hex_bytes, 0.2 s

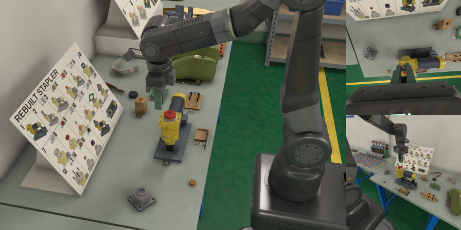R -35 669 894, -1 100 0, 21 1 98, 13. Base. Camera 1673, 0 62 78, 100 -1 0

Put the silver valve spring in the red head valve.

6FC8617F5800800800E89800800800
